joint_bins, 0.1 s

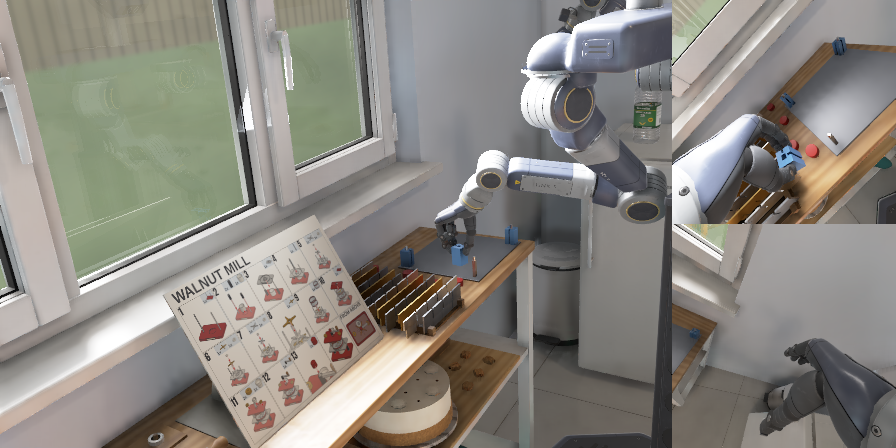R joints 74 84 -49 100 77 -96 18, 460 -375 422, 0 0 -100, 100 0 0, 96, tips 15 -12 123, 21 106 124, 4 106 125, -13 107 122, -28 104 102. L joints 73 -40 -52 128 -10 -68 -36, 359 175 111, 0 -1 -100, -100 -1 0, 21, tips 15 -29 124, 24 -66 125, 6 -66 125, -10 -42 56, -22 -42 51. Torso joints 616. Base. Camera -590 1290 706, 74 -59 -33, -65 -75 -10

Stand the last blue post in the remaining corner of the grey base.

128 128 128 128 128 128 128 255 128 128 128 128 128 128 128 128 128 128 128 128 128 128 128 131 108 117 120 96 148 147 19 128 128 128 128 128 128 128 128 128 128 128 128 128 128 128 128 128 128 128
